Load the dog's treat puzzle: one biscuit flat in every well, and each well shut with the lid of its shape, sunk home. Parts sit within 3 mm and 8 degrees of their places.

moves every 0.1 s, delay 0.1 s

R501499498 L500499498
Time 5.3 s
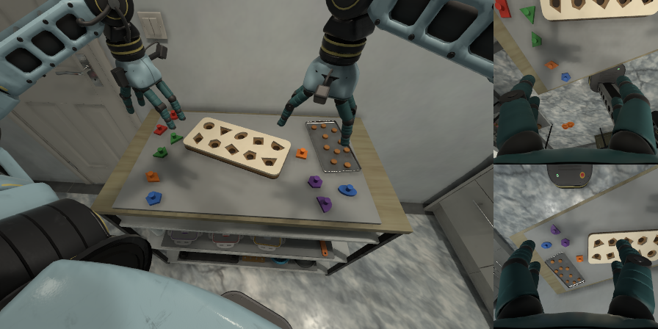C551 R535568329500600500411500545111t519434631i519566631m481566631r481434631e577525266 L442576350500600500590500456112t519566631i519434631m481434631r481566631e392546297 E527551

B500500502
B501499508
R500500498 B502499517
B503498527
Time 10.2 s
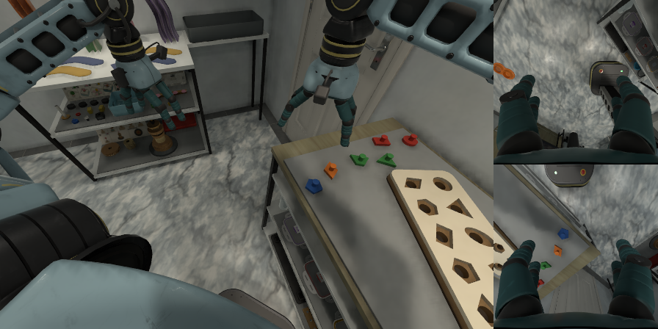C551 R535568329500600500411500545111t519434631i519566631m481566631r481434631e577525266 L442576350500600500590500456112t519566631i519434631m481434631r481566631e392546297 E527551

hold
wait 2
E496500
E478500
E449500
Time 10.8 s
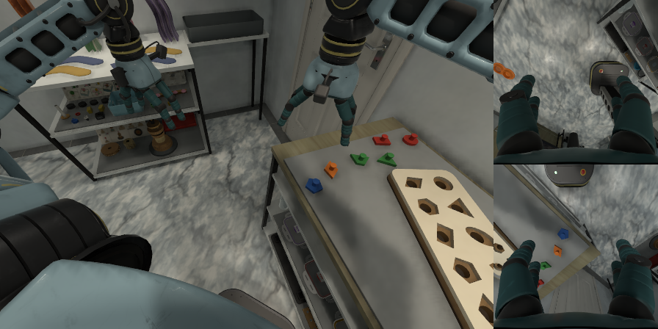C551 R534568329500600500410500544111t519434631i519566631m481566631r481434631e577525266 L442576350500600500590500456112t519566631i519434631m481434631r481566631e392546297 E527551

E414500
E382500
E359500
E346500
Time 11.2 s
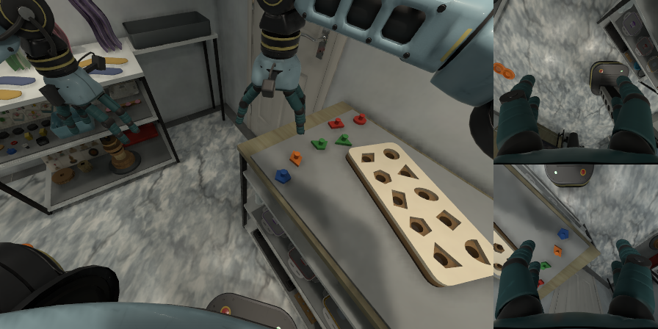C551 R497568335500600500401500510111t519434631i519566631m481566631r481434631e559525291 L404576322500600500599500490112t519566631i519434631m481434631r481566631e375546256 E506551

E346500
E358500
E381500
E413500
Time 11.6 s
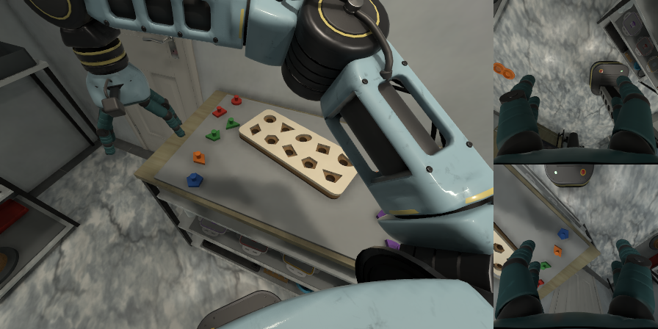C551 R442568318500600500410500456111t519434631i519566631m481566631r481434631e518525313 L369576257500600500590500544112t519566631i519434631m481434631r481566631e381546186 E474551

hold
hold
hold
hold
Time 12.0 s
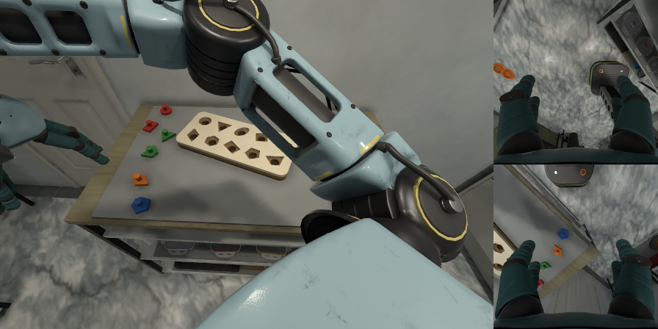C551 R419568297500600500427500432111t519434631i519566631m481566631r481434631e493525314 L367576218500600500573500568112t519566631i519434631m481434631r481566631e399546153 E457551

hold
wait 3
R501501503501501502500
R499504509503502504500
R496508518505504508500
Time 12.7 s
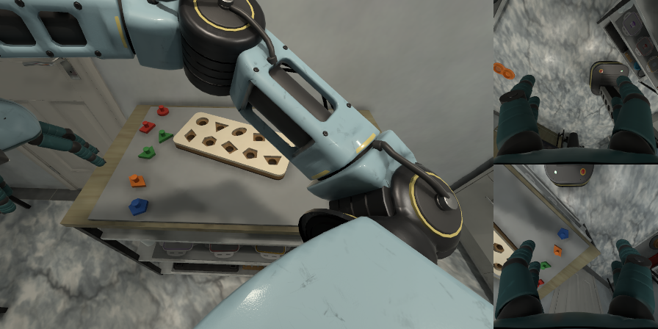C551 R418568297500600501427500432111t519434631i519566631m481566631r481434631e492525315 L367576217500600500572500569112t519566631i519434631m481434631r481566631e399546152 E457551

R492512528508506513500e512507517
R489514537510508519500e519510524
R487515544512509525500e525513530
R486514548513508531500e533515534
